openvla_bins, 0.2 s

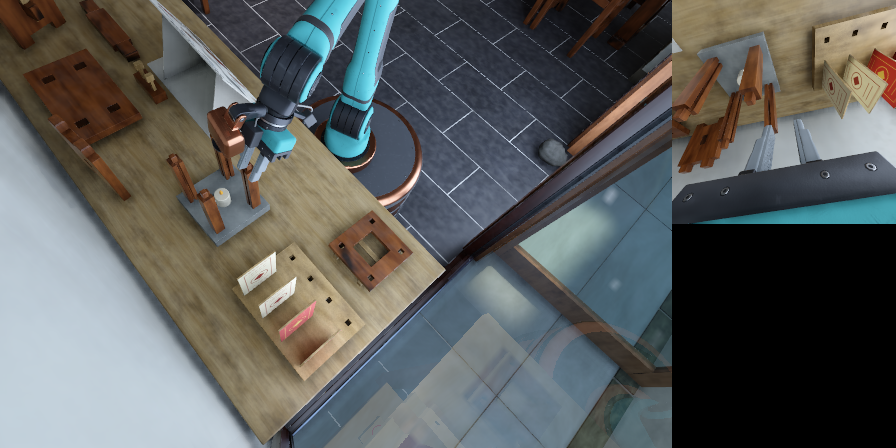R -175 -110 747, -46 64 62, 67 71 -23, 28. Camera 919, 12 -41 -90

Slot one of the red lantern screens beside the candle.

146 160 122 123 124 130 64
